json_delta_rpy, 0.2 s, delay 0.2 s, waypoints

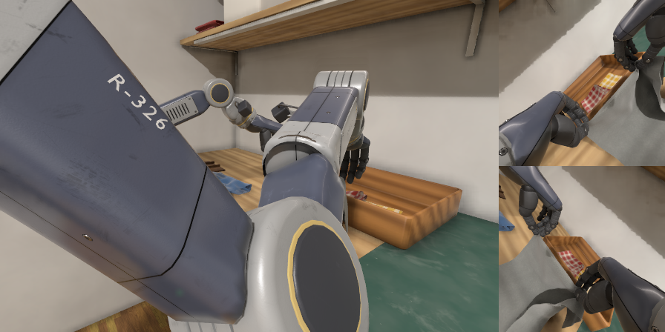R 657 -59 894, 21 11 -97, 86 46 24, 0, tips 16 42 121, 21 57 124, 4 58 124, -13 55 122, -28 56 109. L 656 120 895, 23 -7 -97, -93 29 -24, 0, tips 16 -41 122, 21 -54 124, 4 -54 124, -13 -51 122, -27 -53 109. Base. Camera 193 -390 1070, 56 78 -27, 81 -58 1

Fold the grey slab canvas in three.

{"right": {"position": {"x": 0.8, "y": -0.5, "z": -0.7}, "rotation": {"roll": 0.1, "pitch": -0.2, "yaw": -0.1}, "grip": 0.01, "thumb": {"thumb_x": -0.1, "thumb_y": 2.5, "thumb_z": -1.0}, "index": {"index_x": -0.4, "index_y": -2.6, "index_z": -0.8}, "middle": {"middle_x": 0.0, "middle_y": -0.7, "middle_z": -0.2}, "ring": {"ring_x": 0.0, "ring_y": -0.1, "ring_z": 0.0}, "little": {"little_x": 0.0, "little_y": -0.1, "little_z": 0.0}}, "left": {"position": {"x": 2.2, "y": -0.2, "z": -0.8}, "rotation": {"roll": 0.0, "pitch": -0.1, "yaw": 0.0}, "thumb": {"thumb_x": 0.8, "thumb_y": -5.4, "thumb_z": -2.0}, "index": {"index_x": -0.5, "index_y": 4.9, "index_z": -1.9}, "middle": {"middle_x": 0.0, "middle_y": 0.6, "middle_z": -0.3}, "ring": {"ring_x": 0.0, "ring_y": -0.4, "ring_z": 0.0}, "little": {"little_x": 0.1, "little_y": -0.4, "little_z": 0.3}}, "base": {"forward": 0.2, "left": 0.0, "turn_left": 0.0}}
